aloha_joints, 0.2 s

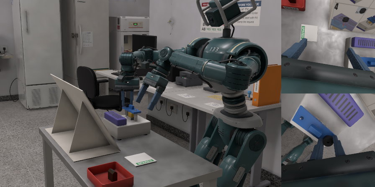R joints 87 12 -85 75 -94 94 -8, 512 -18 130, 0 -1 -100, 95 -32 0, 27. L joints 87 54 -79 118 -115 88 71, 495 225 192, 47 7 -88, 15 -99 1, 110. Torso joints 423. Base. Camera 820 1393 503, -25 -94 -22, -97 25 1
[1.520, 0.945, -1.386, 2.057, -2.001, 1.544, 1.237, 1.00, 1.516, 0.207, -1.486, 1.307, -1.645, 1.636, -0.148, 0.24, 0.423, 0.000, 0.000, 0.000]

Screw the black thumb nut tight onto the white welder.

[1.519, 0.945, -1.386, 2.057, -2.001, 1.543, 1.237, 1.00, 1.514, 0.210, -1.481, 1.313, -1.653, 1.631, 0.065, 0.17, 0.423, 0.000, 0.000, 0.000]
